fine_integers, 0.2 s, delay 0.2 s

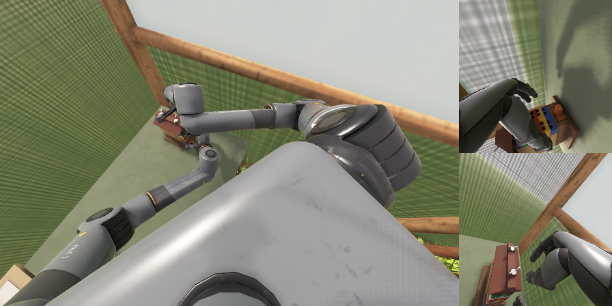R 549 -94 261, 22 5 -97, 97 -3 22, 9, tips 17 28 124, 25 64 125, 6 44 75, -13 41 67. L 515 -104 78, 76 45 -47, -50 86 1, 84, tips 16 4 123, 28 -96 125, 6 -97 125, -17 -97 121. Base. Camera 100 -35 728, 35 -24 -91, -57 -83 0
54896,-9423,26097,21526,20939,2938,927,1678,2833,12379,2506,6412,12469,560,4407,7456,-1314,4062,6687,51525,-10354,7776,-5339,20100,3343,8435,1629,390,12332,2812,-9649,12493,560,-9741,12478,-1711,-9728,12112,0,0,0

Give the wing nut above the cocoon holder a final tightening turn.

52467,-11085,29430,20147,20097,5709,913,1622,2864,12358,2467,6393,12534,560,4409,7467,-1324,4063,6613,43872,-9049,10054,-5343,20077,3375,8488,1647,465,12383,2800,-9720,12493,560,-9670,12483,-1695,-9750,12110,1,0,1
